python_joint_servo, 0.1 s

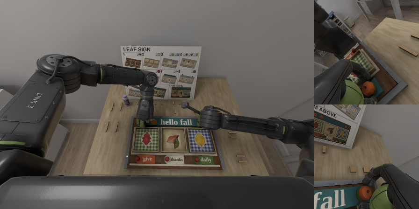R joints 50 53 -84 131 21 -100 112, 372 -230 845, -1 1 -100, 81 -59 -1, 40, tips 15 19 124, 24 74 125, 6 74 125, -10 40 62, -22 39 56. L joints 86 13 -115 80 120 -86 -130, 376 71 846, 2 1 -100, 98 -17 2, 41, tips 15 -19 125, 24 -74 125, 6 -75 125, -10 -40 61, -22 -39 56. Torso joints 449. Base. Head 0 56. Camera 95 -1 1406, 56 0 -83, 0 -100 0
right.servo_j([0.879, 0.931, -1.474, 2.282, 0.372, -1.746, 1.960])
right.gripper.move(0.040)
right.move_thumb(0.015, 0.019, 0.124)
right.move_index(0.024, 0.074, 0.125)
right.move_middle(0.006, 0.074, 0.125)
right.move_ring(-0.010, 0.040, 0.062)
right.move_little(-0.022, 0.039, 0.056)
left.servo_j([1.493, 0.225, -2.009, 1.389, 2.091, -1.497, -2.276])
left.gripper.move(0.041)
left.move_thumb(0.015, -0.019, 0.125)
left.move_index(0.024, -0.074, 0.125)
left.move_middle(0.006, -0.075, 0.125)
left.move_ring(-0.010, -0.040, 0.061)
left.move_little(-0.022, -0.039, 0.056)
torso.move(0.449)
base.move(0.000, 0.000, 0.000)
head.move(0.000, 0.976)

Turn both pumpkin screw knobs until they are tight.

right.servo_j([0.903, 1.090, -1.528, 2.331, 0.314, -1.407, 1.665])
right.move_index(0.024, 0.075, 0.125)
right.move_ring(-0.010, 0.040, 0.063)
right.move_little(-0.021, 0.039, 0.059)
left.servo_j([1.477, 0.335, -1.973, 1.442, 2.145, -1.357, -2.034])
left.gripper.move(0.040)
left.move_thumb(0.015, -0.020, 0.125)
left.move_middle(0.006, -0.076, 0.125)
left.move_ring(-0.010, -0.040, 0.063)
left.move_little(-0.021, -0.038, 0.058)
head.move(0.002, 0.977)
